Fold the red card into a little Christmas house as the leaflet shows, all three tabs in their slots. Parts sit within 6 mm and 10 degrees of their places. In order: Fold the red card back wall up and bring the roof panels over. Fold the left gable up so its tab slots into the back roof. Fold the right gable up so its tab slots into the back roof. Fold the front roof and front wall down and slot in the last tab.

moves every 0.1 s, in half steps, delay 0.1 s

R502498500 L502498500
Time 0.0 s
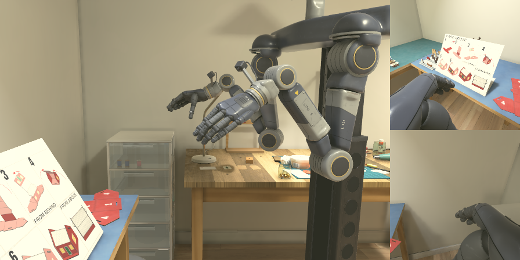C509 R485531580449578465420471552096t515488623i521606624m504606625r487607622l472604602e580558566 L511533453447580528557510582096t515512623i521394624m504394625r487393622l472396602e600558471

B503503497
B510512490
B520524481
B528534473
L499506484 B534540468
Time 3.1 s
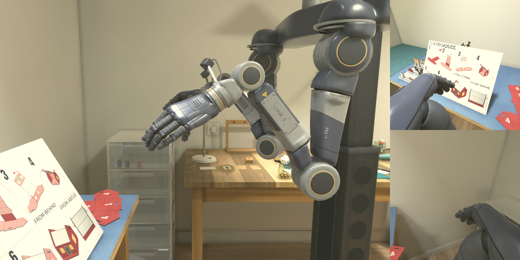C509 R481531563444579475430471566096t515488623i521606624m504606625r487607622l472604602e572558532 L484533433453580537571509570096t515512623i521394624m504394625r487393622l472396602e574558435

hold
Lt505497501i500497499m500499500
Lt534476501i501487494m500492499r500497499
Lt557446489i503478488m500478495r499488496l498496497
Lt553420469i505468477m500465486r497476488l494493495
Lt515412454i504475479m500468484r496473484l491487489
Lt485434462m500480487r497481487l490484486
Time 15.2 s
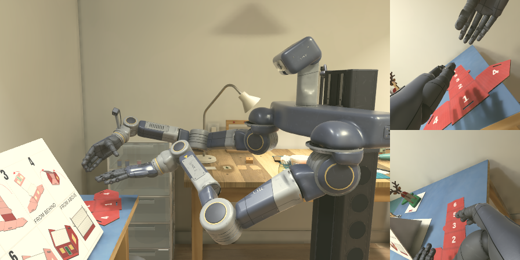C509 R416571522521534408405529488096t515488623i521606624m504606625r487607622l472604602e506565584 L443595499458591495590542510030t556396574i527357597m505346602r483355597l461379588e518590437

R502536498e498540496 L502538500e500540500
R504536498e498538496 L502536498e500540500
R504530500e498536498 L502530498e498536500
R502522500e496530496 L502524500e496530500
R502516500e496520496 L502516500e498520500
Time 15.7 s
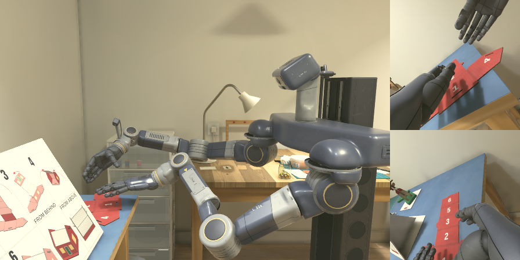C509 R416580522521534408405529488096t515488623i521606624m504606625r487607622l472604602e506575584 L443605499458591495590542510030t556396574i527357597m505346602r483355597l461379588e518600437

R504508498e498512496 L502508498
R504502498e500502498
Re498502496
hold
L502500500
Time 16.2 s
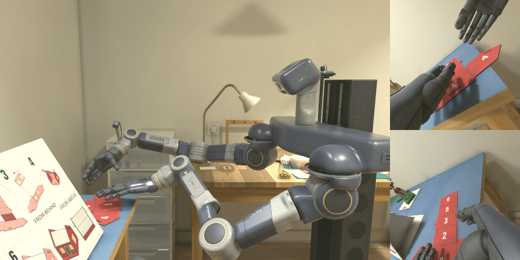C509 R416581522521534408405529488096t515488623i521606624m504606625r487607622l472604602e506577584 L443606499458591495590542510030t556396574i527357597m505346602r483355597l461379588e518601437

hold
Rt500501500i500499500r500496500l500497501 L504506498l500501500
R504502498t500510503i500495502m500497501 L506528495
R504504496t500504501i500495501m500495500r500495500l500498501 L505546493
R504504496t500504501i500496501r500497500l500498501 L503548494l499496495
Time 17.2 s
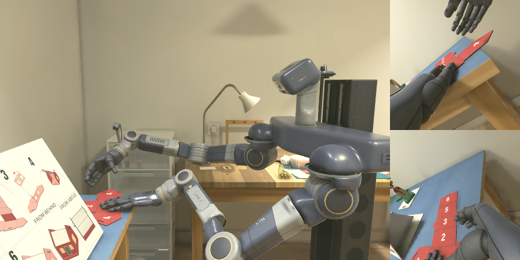C509 R416583521521534408405529488084t515497625i521595626m504597625r488596622l472597606e506578584 L448616498456590497589544506031t556396574i527355595m505345601r483354596l461378586e523610432

R504504498t500501499i500497500m500495500l500497502 L550510493502512496500i500502502m500502501l499499498e515518472
R504504496t500503500i500497500m500495500r500495500l500495502 L543510492500512496500t500500501l499499498
R504504496t500504500i500496500m500495500l500498501 L537510490500514496500m500502502l499500497
R504504496t500504500m500495500r500495500l500496501 L533510491499516494500i500502503m500500501r500502503
R504504498t500503500i500496500m500496500 L529508491499514494500
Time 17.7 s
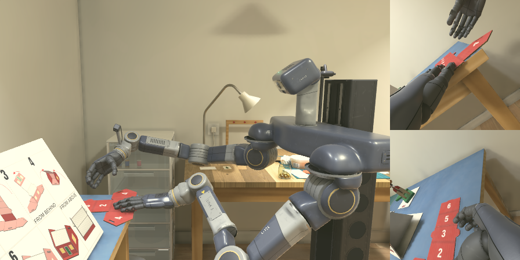C509 R417585521521534408405529488071t515503625i521589626m504589626r488589622l472591609e506579584 L458617496456590502590544495031t556396574i526355595m504345599r482354596l460377584e527615424

R502504498t500503500i500496500m500495500r500495500l500495501 L526508494500512496500i500503504m500501502r500503504l499500499
R502502498t500503500i500496500 L520508496500510496500i500504504m500504504l500498500
R504502496502500502500t500503500i500496500m500495500r500496500l500496500 L514508497m500504505r500504504l500498500
R504504496t500503500i500496500 Li501504504l501501502
R504504498t500504500 Lt500501501m500504504
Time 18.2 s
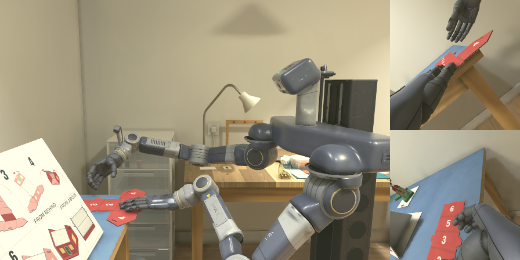C509 R417586520521535409405528489061t515507625i521583626m504582626r488583622l472585609e507580584 L462617495456590505589544489030t556396574i526356596m504345600r482354596l460376583e530617421

R504502498t500504500 Lm500504504
Rt500504500 Li501504504m500504505
Rt500504500i500497500m500499500
Rt500501500i500500499m500500499 Lt499500501i501504505m500504505r500504504
Lt501501501i500504505m500505505
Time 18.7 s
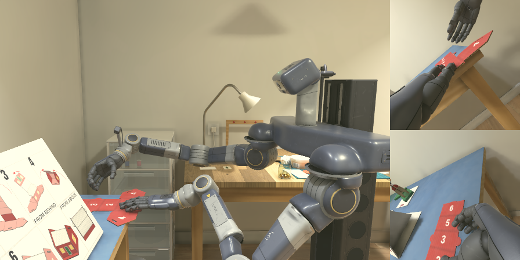C509 R417587520521535409405528489054t515512625i521580625m504581625r488583622l472585609e507580585 L462616495456590505589544489031t555396574i527356596m504346601r482355597l460377585e530617421

Ri500501500m500501500 Lt499500501
Lm500504504r500504505
hold
R500498498 Lt500500501
Lm501504505
hold
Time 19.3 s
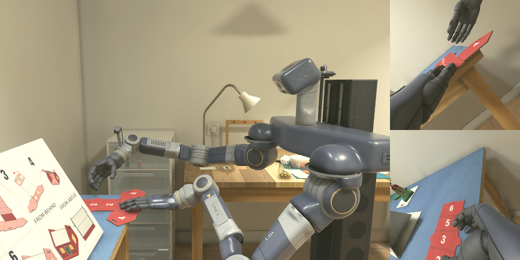C509 R417587520521535409405528489055t515512625i521581625m504582625r488583622l472585609e507580584 L462616495456589505589545489030t556396575i527356597m504346601r482355598l460377585e530617421

Lt501501500r500504504
Lt501500500
Lm500504504
L502514500500500502500m500504503
R500500498 L496518500499500510500
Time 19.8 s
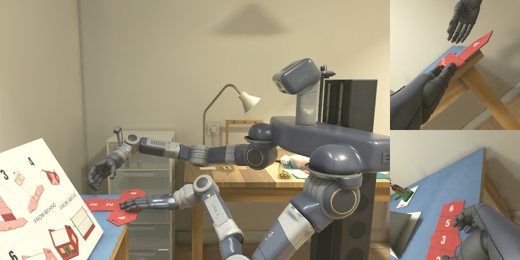C509 R417587520521535409405528489055t515512625i521581625m504582625r488583622l472585609e507580584 L462617495454588506588547489030t556396574i527357597m504347602r482356598l460377585e531618421

R498502498 L494520499498500516500m500504504
L492522499498500522500t500500501m501505505r501502503
R498502498 L488524499498500524500i501503503
R498502496 L488522499498500524500r501501501e521518488
R498502496 L488522499498500524500t501502502i501502502m500503503r500502502e519514490
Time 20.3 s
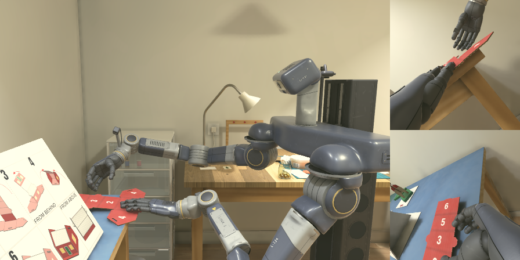C509 R416587520521535409405528489055t515512625i521581625m504582625r488583622l472585609e506581583 L458619495434575505574566489027t556395573i527358599m505349604r483357600l460377585e537623418

R498502496 L486522499498500524500t500501502r500501501
L488518499498500520500t500502503i500501501m500502503r500501500
R500500498 L490516499497500512500
L494514499497500506500i500501501m500501502r501500500
R500500500 Lm501500500r501501501
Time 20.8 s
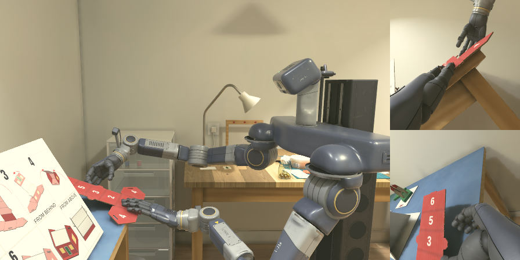C509 R416588519521535409405528488055t515512625i521581625m504582625r488583622l472585609e505581583 L455620495421562505561579489028t555396574i527357598m504348604r482356598l460377585e541626417

R500500500 Lt500501503i501501501
Lm501500500r500500501
Lt501502502i501501501
Lt501502502r500501501
Lr500503503
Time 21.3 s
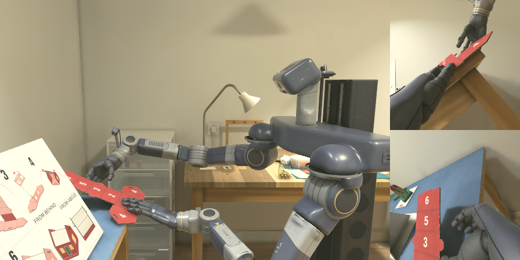C509 R415588519521535409405528489055t515512625i521581625m504582625r488583622l472585609e505581583 L455621495421561505561579489030t555396574i527356596m504346602r482355598l460377585e541626417

R501502486500500496500 Lt501501502r500501500
R497508468501500492500 Lt500501502
R497508452 L500510498499500492500t501501502m500501501
R501502444e489498485 L502508498499500488500r500500498
R503500451499498508500e495502492 L506504497498500480500t502502502r500500498
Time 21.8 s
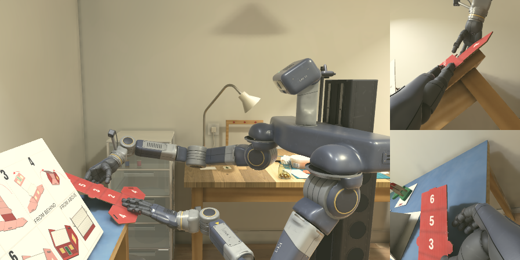C509 R415589510522534409406532489055t515512625i521581625m504582625r488583622l472585609e503580579 L455620495423563505563577489029t555396575i527357597m505347602r482356599l460377585e541626417

R505498465498498516500e502516498 L512500497499498470500t502502502r500500498
R504496482496498524500e510530503 L516498498498498462500r500500498
R505496493495498533500e515538507 L518498498498500458500i499501502m499500501r500500497
R508496497493496537500 L518498498500500456500i499501502r499500497
R510494497493496537500i501501500 L516498498500500456500t502501501m499502502r499502499
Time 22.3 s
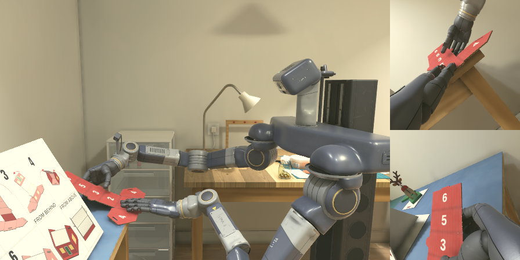C509 R416589506516535408401506485055t515512625i521581625m504582625r488583622l472585609e506588580 L460618495445583506583555490032t556397575i527355595m505344599r483354595l460377584e534621420

R510492497495496537500 L514500499498502462500i500501502m499501501r500503501l500501501
R512490497495496537500 L512504499499500466500t503501500m500502502r500501500
R516488497495496537500e516538495 L510508499500500474500i500502503m500504504r500501502
R518484498495494537500e514532495 L506512499i500504504m500505506l500501502
R520480498495492537500 Li500504505m500506506r500502504l500501502
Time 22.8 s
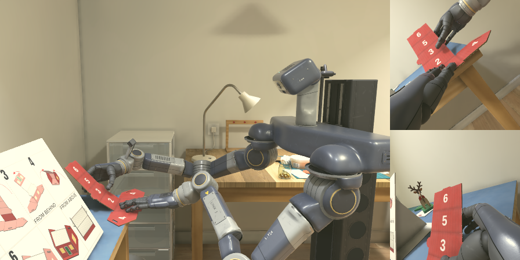C509 R419586505507535407406471482056t515512625i521582625m504582625r488583622l472585609e510599579 L463616495462592506592539489033t557397575i527354594m504343597r482353593l460376583e529616423

R522482496497492536500 Lt501501500i500504504m500505506
R524484494499490534500 Li500505506r500503504
R524484494499486534500i500499500 Lt500500501i500506507m500505506r500503505l500502503
R526486494501484534500i500499500 Lm500506507
R526488494503482532500 Li500507507m500506508r500504505l500502502
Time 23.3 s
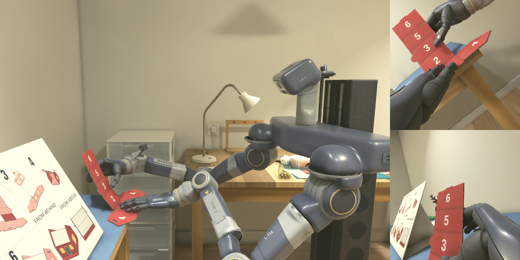C509 R425582505505536407423442473056t515512625i521582625m504582625r488583622l472585609e512606575 L463616495462592506592539490033t557397575i527354594m504344598r482353594l460376584e529616423

R528488493505482532500 Lm500507508l500502503
R528490493505482534500e491494493 Li500507507m500508509r500504505l500501501
R529492491505482534500 Lt499499500m501509510l500501501
R529492491507484531500 Li500507507l499500500
R529494493509486531500 Lt499499499i500507508m501509510r500505506l500501500
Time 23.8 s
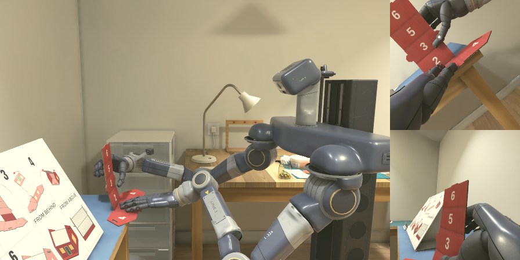C509 R432579503508543410450423459056t515512625i521582625m504582625r488583622l472585609e509606573 L463616495461592506591539490031t556397575i527356595m504345600r482354596l460377585e529616423

R529496493511486533500 Lm501510510
R526498494509486533500
R522498494505488534500 Lm501510510l500502502
R518498494501490534500 Lm501510510r500505506l500501501
R516500497499492536500e497500494 Lm501510511l500500501
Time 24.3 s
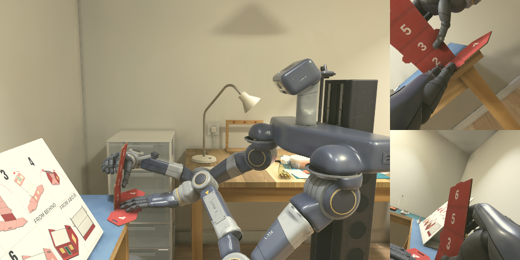C509 R438579502503550413482415450055t515512625i521582625m504582625r488583622l472585609e508605571 L463615495461592506591540489030t556396574i527356596m504346601r482354597l460378586e529616423

R516502497499492536500e498498496 Li500507507
R516502497499492536500
R514504497499492536500
R514506497501490536500 Lr501505505l500499499
R514508497501488534500t497501499
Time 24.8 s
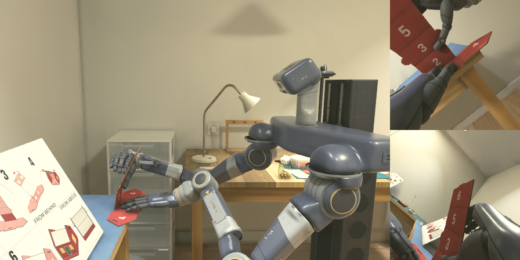C509 R442580502492549413516414451056t518511625i520582625m504582625r488583622l472585609e508606569 L463615495461592506591540490030t556396574i527357597m504346601r482355597l460377586e529616423

R512510495503488534500 Li499506507l500500499
R508514495505488534500t496501499
R506514495505488534500t495500500 Lm501510510
R504514496505490532500e490484499
R502514496505492530500i502500500 Li500506506
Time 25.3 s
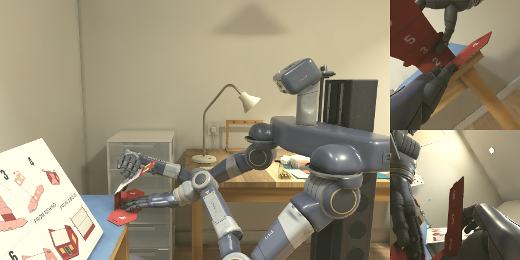C509 R444583502485547413546426451056t515511624i520582625m504582625r488583622l472585609e506604568 L463615495461592506591540490030t556396574i527356597m504346601r482355597l460377585e529616423

R502512498504494524500
R500508496504496518500t497501500 Lm501511510
R500504496t497502500 Lr500505505
R502500498502498504500
R502500498 Lm501511511
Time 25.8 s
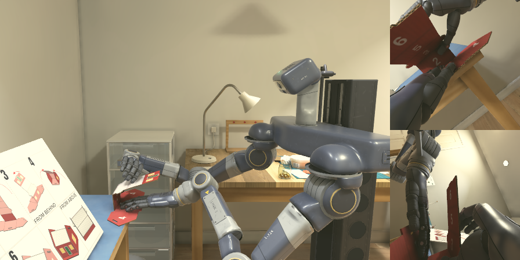C509 R443585502480547414557434451056t515511624i521582625m504582625r488583622l472585609e505603568 L463615495461592506591540490030t556396574i527357597m504346601r482355597l460377585e529616423

R500500496502498500500 Lm501512512
hold
R502498496 Lr501506506
hold
Rt498499500i501502501m500502500r500502500l500502500
R500498496503500492500i501503501
R497496494504502482500t498499500 Li499506506
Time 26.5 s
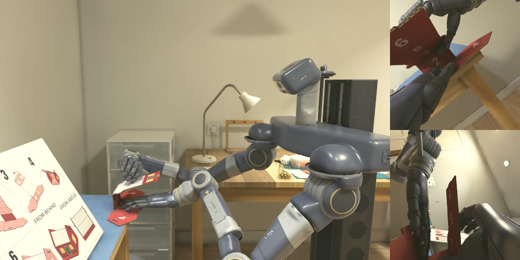C509 R443585502481547414556433451057t514511624i521583626m504583625r488584622l472586609e505603568 L463615495461592506591540490030t556396574i527357597m504346601r482355597l460377585e529616423

R495496494506504473500t498499500i500502500
R495498494505504469500t499497500i500504499m500503500r500503500l500503500 Lr500505506
R493500493505504467500t499496500i500504499l501501501
R493500495505506465500t501496500m500503500r500503500 Lr500506507
R494500497505506465500t502498500i500502500l500501500e497492506
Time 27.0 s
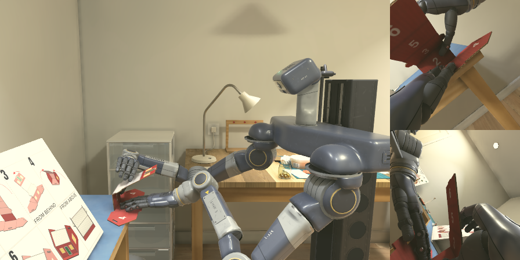C509 R442585501492554416534423446066t513507624i522589625m504587625r488587622l473589609e504602567 L463615495461592506591540489029t556396574i527357597m504346601r482355597l460377585e529616423

R494502497505506467500t502497500i500503500m500503500r500503500l500504499 Li499505506
R492502497505506467500t501497500i500504500m500504500r500504500l500505498
R491504495505506467500l500503499 Lm501512512
R491504495507506469500t500496500i500504500m500504500r500504500l499505498 Li500505505r501506506
R491506495509508471500m500503500r500503500 Li500504505
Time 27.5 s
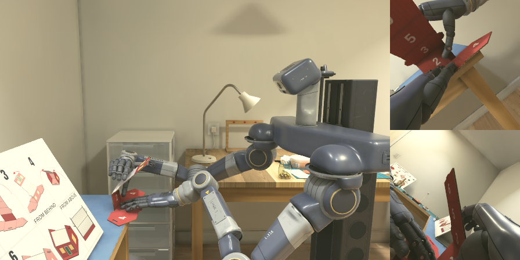C509 R440586500506559419505419442075t515503625i521594625m504591625r488591622l473591608e504600568 L463615495460592506591540489030t556396574i527357597m504346602r482355598l460377585e529616423

R491506493510508475500i499502500
R491506493510508477500i499499500l500502499 Li500504504
R493506495508508483500e501492508 Li499505505
R498508498505508489500i500497501 Li499505505
R500510500502506496500 Li500504504
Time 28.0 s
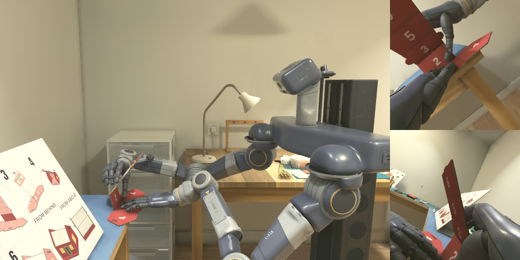C509 R438588499513563423484425436080t515500624i520597625m504593625r488594622l473593608e504599570 L463615495460592506591540489029t556396574i527357598m504347602r482356598l460377585e529616422

R502514500500506502500i501496501
R504518500501506508500 Li500503503r501505505
R506520499499504512500i500495501
R506522497499502512500t500497500 Li500503502r500504505
R506524495499502510500i500495500 Li500503501
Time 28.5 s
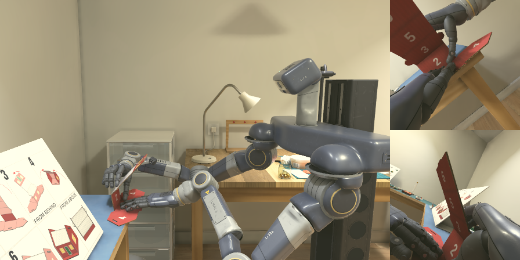C509 R439591500506563422484424437074t516506625i521596625m504593625r488594622l473593608e507604571 L463615495460592506591540489029t556396574i527358598m504347602r482356598l460377585e529616422

Rt499490499i500494500 Li500502500m501511511
Rt499487498 Li500501500r501504504
Rt499484498 Li500503501r501503504
R499516494t498482498i500494501
Rt498480498 L504518500i500504503r501506506
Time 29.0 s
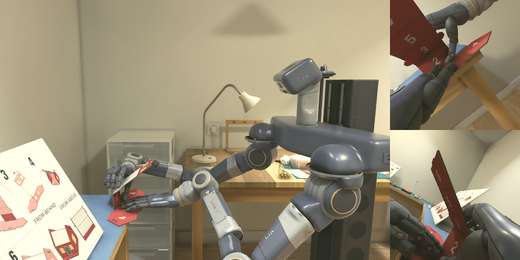C509 R439592500503563422486423438070t516510625i521595625m504593625r488594622l473593608e508605571 L463616495461592506591540489030t556396574i527357595m504346601r482354596l460377585e529616423

Rt498479497 L504504500i500502501r501508508
R502516496500500502500t498477497 L506486497499502488500i500502503e482480502
R502516496500500504500t497476496 L519478484497508490500r500504504e491484485
R502516496500500504500t497475495 L537476466496514496500m500511510e509500465
Rt496473494 L549486445494522503500i500500502m499506505r499497497e533520443
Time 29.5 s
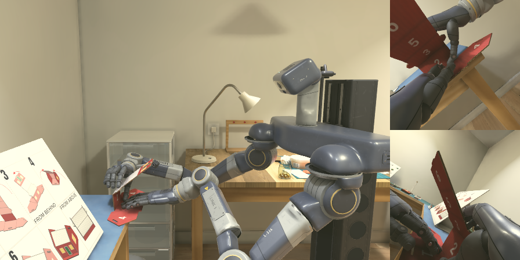C509 R439591500502562422487423438071t517508625i521593626m504593625r488594622l473593608e508605571 L466612492464593506592537485025t556396574i527359598m505354610r483360603l460377585e528614419

R502516496502498504500 L556500428492528505500i500500501m499501501r499496496e561536424
Ri501498500 L555514419491530509500i500499500m499493494r500496496e589544417
R502518498500500502500 L548522417491530511500i500498498m500491491
Rt496477494i501500500 L539532424493526511500m500493493
Rt496479495 L526542435495522511500m500495494
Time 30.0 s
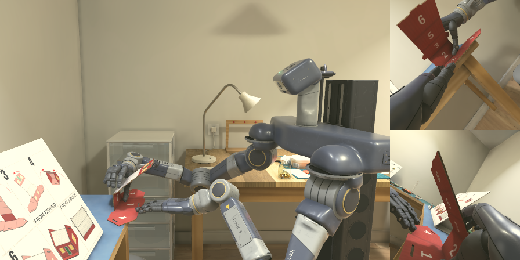C509 R439591499500562422489422438072t516505625i521591626m504593625r488594622l473593608e508605571 L480614472458590509581542459027t556396574i527357598m504350606r483355598l460377585e555627399

Rt497481495i500501500 L502544458497514506500
Rt497484496 L476542480496506502500
L459526494
L458502500e462478485
Ri500499500 L470482497500506500500
